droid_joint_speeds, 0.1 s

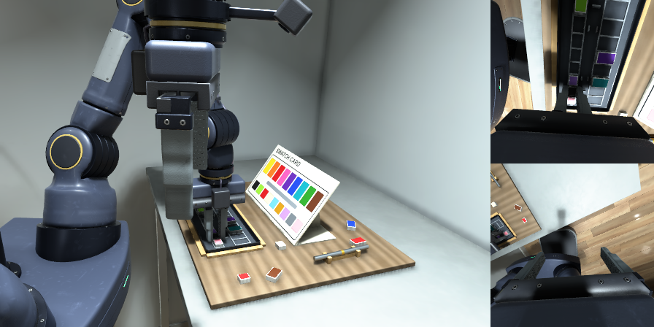R joints -37 -2 -14 97 -19 93 23, 339 -201 287, 0 0 -100, 0 -100 0, 110. L joints -10 21 7 126 -33 43 152, 341 145 32, 1 -1 -100, 94 33 0, 15. Torso joints 429. Base. Camera 385 -518 406, 2 95 -31, 100 -1 4

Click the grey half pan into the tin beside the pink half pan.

[0.00, 0.00, 0.00, 0.01, 0.00, -0.01, 0.00, 0.00, 0.00, -0.01, 0.00, 0.00, 0.01, 0.01, -0.01, 0.73, 0.002, 0.000, 0.000, 0.00]
